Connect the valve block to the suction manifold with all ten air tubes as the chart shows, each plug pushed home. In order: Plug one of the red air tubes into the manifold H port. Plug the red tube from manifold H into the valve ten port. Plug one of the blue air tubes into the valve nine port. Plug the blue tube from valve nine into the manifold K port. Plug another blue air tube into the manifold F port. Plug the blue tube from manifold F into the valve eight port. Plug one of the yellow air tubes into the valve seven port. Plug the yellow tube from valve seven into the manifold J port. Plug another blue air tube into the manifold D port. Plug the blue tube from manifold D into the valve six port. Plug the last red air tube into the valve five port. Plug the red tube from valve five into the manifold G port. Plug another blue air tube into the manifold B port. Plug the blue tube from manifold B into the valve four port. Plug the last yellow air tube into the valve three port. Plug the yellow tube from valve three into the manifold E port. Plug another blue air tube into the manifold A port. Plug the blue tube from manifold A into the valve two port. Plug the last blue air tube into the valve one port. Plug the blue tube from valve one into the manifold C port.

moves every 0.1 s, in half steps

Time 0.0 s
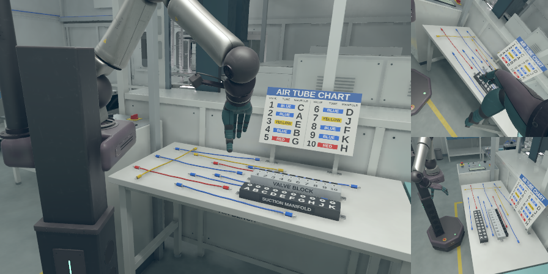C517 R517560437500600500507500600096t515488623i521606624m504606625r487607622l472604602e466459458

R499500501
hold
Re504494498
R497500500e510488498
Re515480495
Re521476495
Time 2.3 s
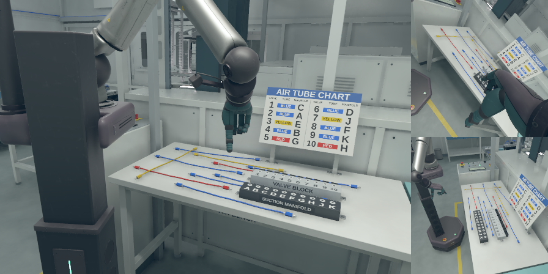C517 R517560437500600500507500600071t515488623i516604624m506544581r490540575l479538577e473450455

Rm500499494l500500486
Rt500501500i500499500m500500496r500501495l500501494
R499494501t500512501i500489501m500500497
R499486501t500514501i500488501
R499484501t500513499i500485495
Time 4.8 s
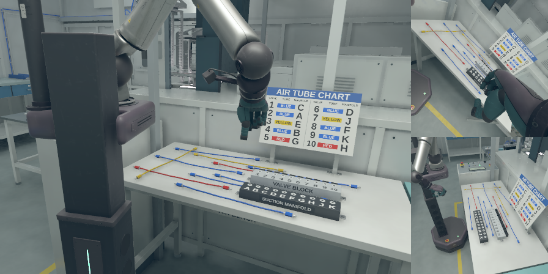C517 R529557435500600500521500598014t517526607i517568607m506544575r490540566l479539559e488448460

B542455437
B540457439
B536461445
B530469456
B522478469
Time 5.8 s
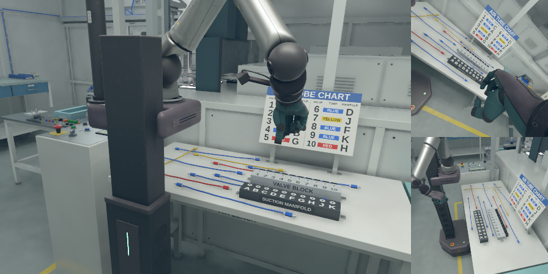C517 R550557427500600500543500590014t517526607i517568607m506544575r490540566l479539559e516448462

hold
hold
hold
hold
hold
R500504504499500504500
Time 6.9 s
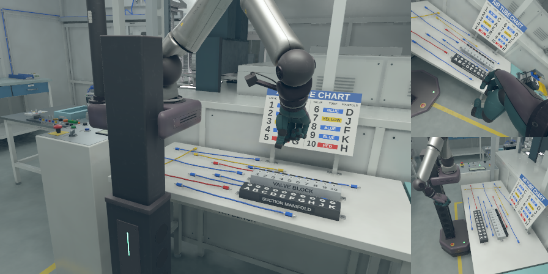C517 R551563431487599495545510589014t517526607i517568607m506544575r490540566l479539559e520450465

R508548535481508531500e529514535
R508554540476510534500e533516543
R509556542470512533500e539520554
R512558546464512533500e539522565
R516560547459512529500e540526574
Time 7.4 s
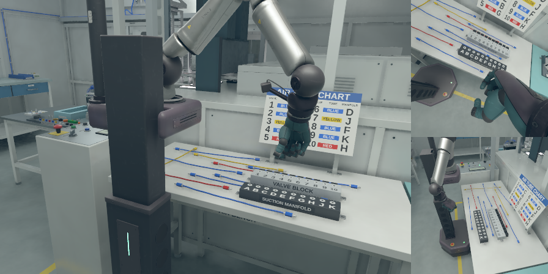C517 R552575439462590478546539580014t517526607i517568607m506544575r490540566l479539559e527454474

R521562551452512524500e539528582
R525560553449510516500e535530591
R531558557445510509500e529532602
R540556563445508498500e524536610
R547554572447506488500e514538617
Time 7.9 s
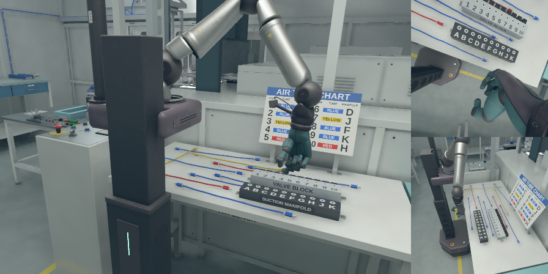C517 R559587449451572450547569555014t517526607i517568607m506544575r490540566l479539559e535461494

R554552581449502476500e506540623
R560550594455498467500e495542629
R563548608463494458500e483540633
R562546627474490451500e471544635
R559546645484486447500e458546634
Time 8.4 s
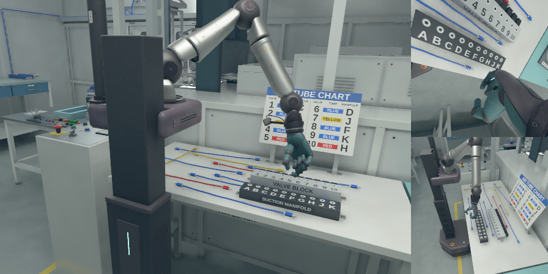C517 R571597468468564431562569536014t517526607i517568607m506544575r490540566l479539559e534470521

R550546663497480447500e446548632
R537544680510476448500
R521544695521474452500e426546619
R500542704531472459500e416546611
R476542710541472467500e408548604
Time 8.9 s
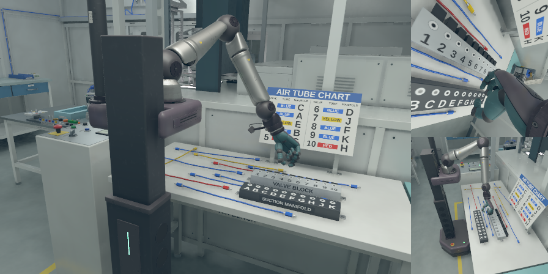C517 R581608511509576435576537553014t517526607i517568607m506544575r490540566l479539559e520480548

R451542708547470478500e401546594
R427542703550470487500e399546583
R406540691550470498500e397544571
R389536675549472506500e397542561
R376534658545472516500e401540551
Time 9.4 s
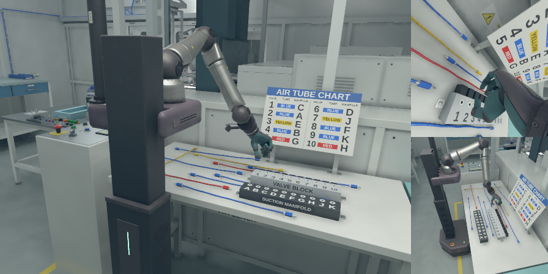C517 R564617555524592470563509577014t517526607i517568607m506544575r490540566l479539559e498490566

R369530638541474520500e404536542
R367526615535478525500e408534533
R369524593530480527500e415532525
R377520574525482529500e426528518
R387516559520484527500e437526512
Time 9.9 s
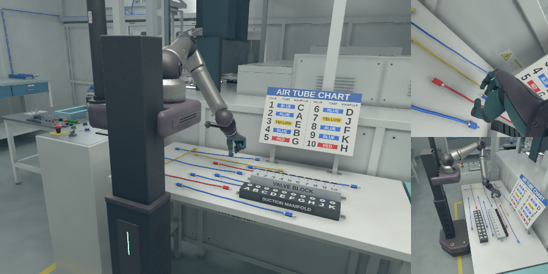C517 R535623579509600495549500587014t517526607i517568607m506544575r490540566l479539559e477497573

R401512545516488525500e445520509
R417510532511490521500e455516506
R436506522508492518500e469514503
R456504513506494513500e478512502
R474502505e487508501
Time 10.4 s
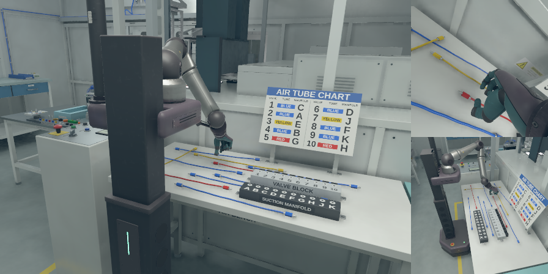C517 R519625586495600502543500590014t517526607i517568607m506544575r490540566l479539559e468501575

R489500500502498505500e493504502
hold
hold
hold
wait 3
R504498495
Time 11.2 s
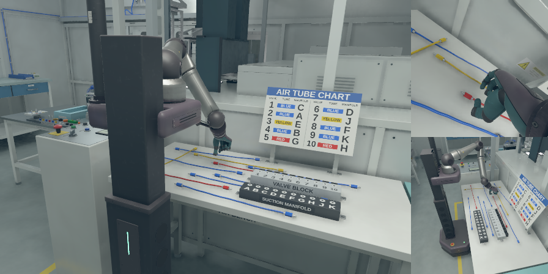C517 R518625586493600503543500590014t517526607i517568607m506544575r490540566l479539559e467501575

hold
hold
hold
R498514499
R494530500502502501500
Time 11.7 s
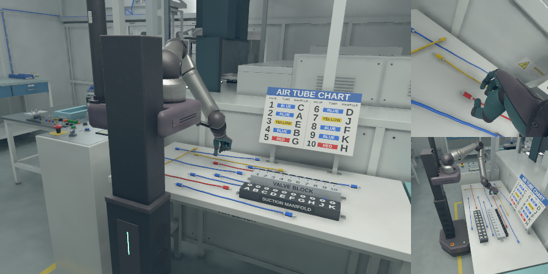C517 R518626586493600503543500590014t517526607i517568607m506544575r490540566l479539559e467502575

R491550501
R491560501501502503500
R496556500
R498546499
R499530497
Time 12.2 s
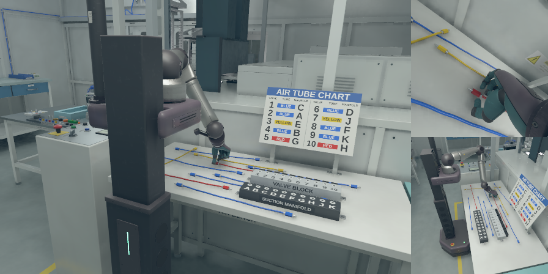C517 R517637586492600504544500590014t517526607i517568607m506544575r490540566l479539559e469511576

R501518496
hold
R501502498
hold
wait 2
R501498496t500505500i501495500
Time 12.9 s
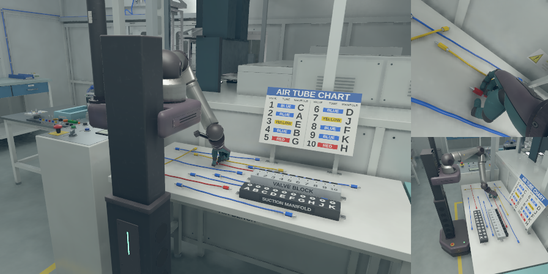C517 R517639586492600504544500590014t517527607i517568607m506544575r490540566l479539559e469514576

hold
hold
R501498498t500502500i500495500
Ri500495500
R498498499t500502500i500495500
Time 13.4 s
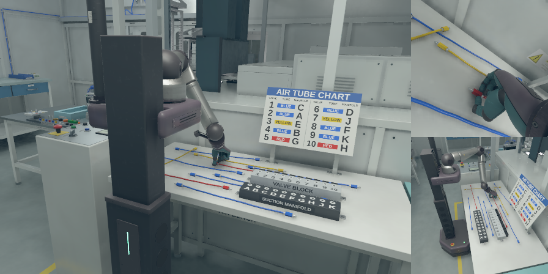C517 R517639586492600504544500590005t517532607i518560608m506544575r490540566l479539559e469514576

Rt500503500i501495500
R501498498t500503500i501495500
R501494496t501503498i501496498m500500499r500500499
R503490497t501512493i502488492m500500497r500500497l500500498
R501478498t503521486i504481485e494482500
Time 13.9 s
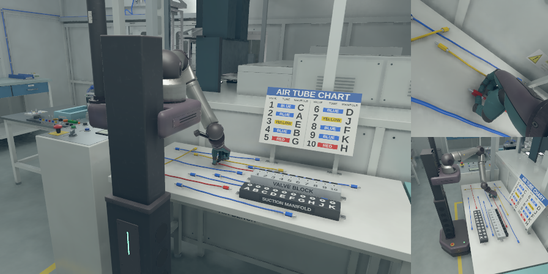C517 R517638586492600504544500590002t518533607i518557608m506544573r490540565l479539558e469513576

R501468498t503524484i505479484m500500497r500500497l501500497e492474499
R501462498i505478483m500500497r500500497e490470498
R501464498t502525483i505478484m500500497r500500497l501501498e494468498
R501476498t502525482m500500497r500500497l500500498
Rm500500497r500500497l500500498
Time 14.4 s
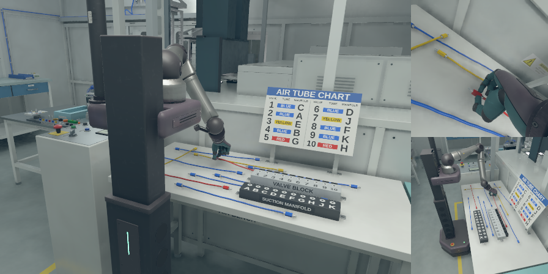C517 R517632586492600504544500590001t519534607i519556608m506544568r490540560l479540555e467507575

hold
R501498498m500500497r500501497l500501498
hold
R501496498i505478483m500500497l500501498
R504492495
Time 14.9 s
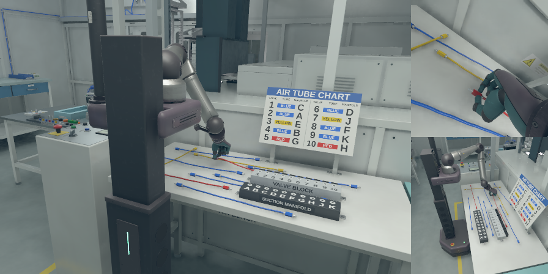C517 R517631586492600504544500590001t519534608i519556608m506544564r490541557l478541552e468507575

R509482493500498500500m500501498r500501499l500501499
R520466486500496500500
R533448481500494500500
R548426471501492498500t502525481r499502499e530448490
R559410465501490498500
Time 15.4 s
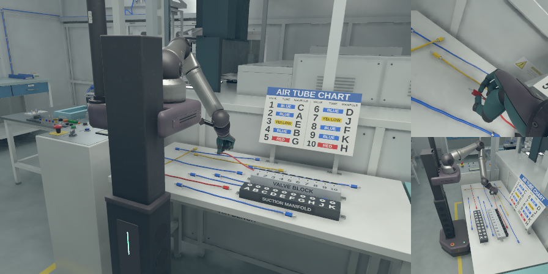C517 R523621583493600504540500591001t518534608i519556608m506545563r490542556l478541551e471500574

R570396459499486497500
R580388454499484497500e554420472
R587384448499484497500e555424468
R590384445499486497500e555428464
R593386444498486499500e556434462
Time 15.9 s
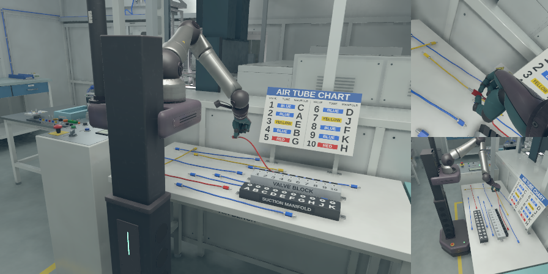C517 R540597573495600502530499595001t519534607i519556608m506545563r490543556l478542551e482484569

R597390443498486499500e558446462
R601394441499484497500e559458463
R603398439499484497500e562466462
R604402438501486498500e565472461
R606404438501486498500
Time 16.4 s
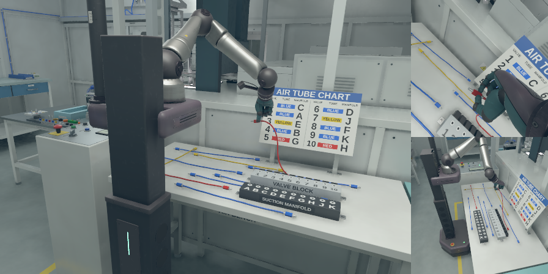C517 R562575561496600501519499598001t519534607i519556608m506545563r490543556l478542551e495474560

R606408436499486497500
R609410435499486497500
R612414434499486497500
R612416434501486498500
R609422435501486498500
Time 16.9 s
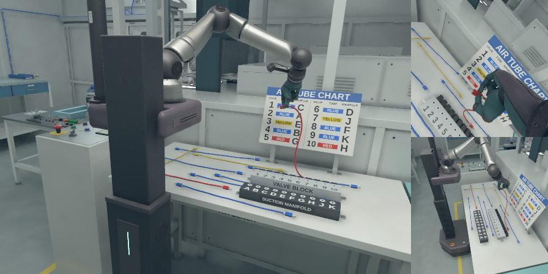C517 R587556547498600501509500600001t519534607i519556608m506545563r490543556l478542551e511472550

R606428438501488498500
R593436444499490497500e573520445
R578440453501492498500
R557440464501494498500
R540438475501496498500
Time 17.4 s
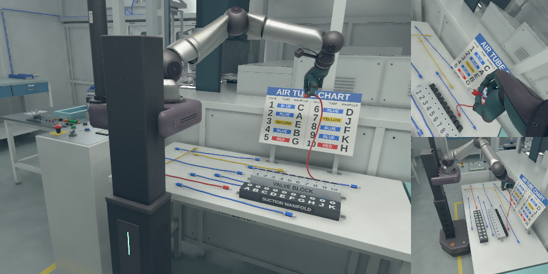C517 R605543537499600500502500600001t519534607i519556608m506545563r490543556l478542551e526475537

R521438485
R507438492
R501432498
R498424499
R494416498
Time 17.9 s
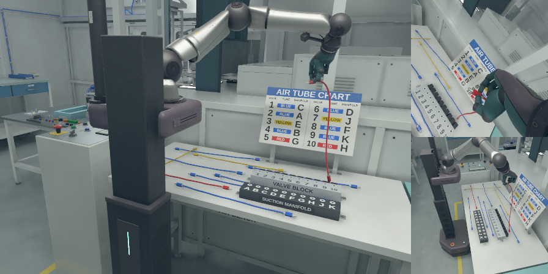C517 R607530536499600500501500600001t519534607i519556608m506545563r490543556l478542551e527471533

R488414497
R477428499
R464450503
R449474504
R438488506
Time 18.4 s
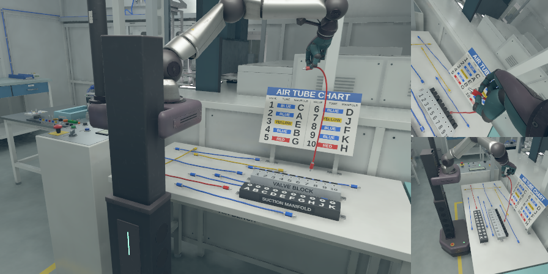C517 R601517536500600500501500600001t519534607i519556608m506545563r490543556l478542551e522464533

R427494506
R418498507
R415498508
R414498507e428468525
R416498506
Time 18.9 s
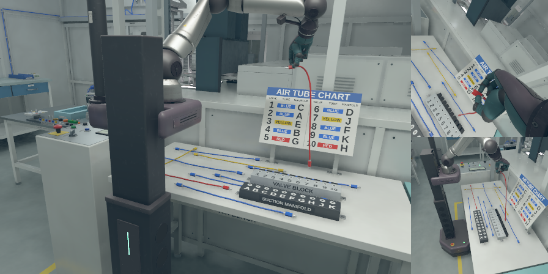C517 R584517538500600501501499600001t519534607i519556608m506545563r490543556l478542551e507456538

R416500506
R421504505500498500500
R426512503
R440530500499500497500
R455552493500500496500
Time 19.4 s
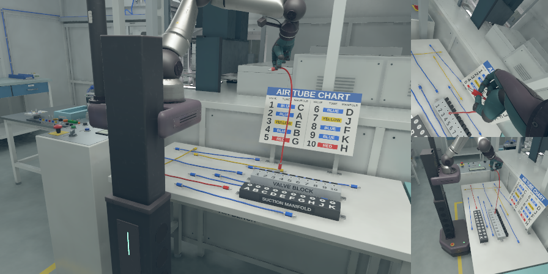C517 R569520539501600500501500600001t519534607i519556608m506545563r490543556l478542551e492450541

R477582482500500489500
R498606471500500485500
R521620457500500478500e547540523
R536626445499500474500e566550519
R548624433500500468500e579556512
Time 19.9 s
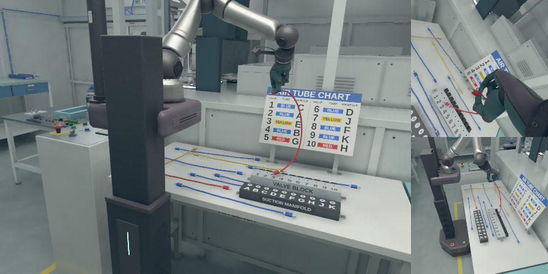C517 R571543532514599500501499600001t519535607i519556608m506545563r490543556l478542551e497456545

R553622426499500463500
R557616419500500461500
R559612416499500459500
R562608413500500455500e604580476
R563608411499500454500
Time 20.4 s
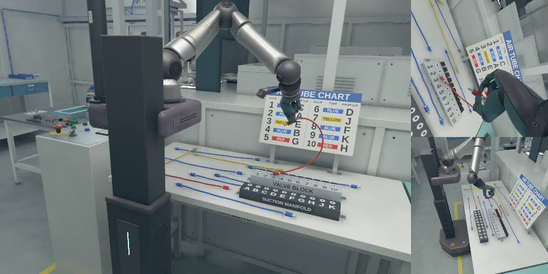C517 R586568515543590500500499600001t519535607i519556608m506545563r490543556l478542551e517469542

R563608411499500452500
R560608412499502452500
R558610413501502453500
R554614418500500455500
R549618425499500459500e576634433
